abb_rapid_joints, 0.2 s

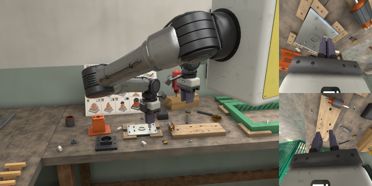R joints 73 22 -96 114 71 -85 -2, 390 -19 179, 0 1 -100, 99 10 0, 22. L joints 62 30 -92 93 64 -76 -14, 486 120 67, 0 1 -100, -99 -16 0, 4. Torso joints 487. Base. Camera -447 615 564, 85 -41 -32, -44 -90 -2
T_ROB_R: MoveAbsJ [73.4,21.8,-96.2,114.1,71.0,-84.9,-1.8], vmax, fine, tool0;
T_ROB_R: g_MoveTo 21.8;
T_ROB_L: MoveAbsJ [61.7,30.2,-92.1,93.4,63.9,-76.1,-13.6], vmax, fine, tool0;
T_ROB_L: g_MoveTo 4.3;
Set_torso [486.7];
Set_base [0.0,0.0,0.0];

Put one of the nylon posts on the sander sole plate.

T_ROB_L: MoveAbsJ [61.4,29.9,-92.2,92.8,63.7,-75.8,-13.7], vmax, fine, tool0;
T_ROB_L: g_MoveTo 0.4;
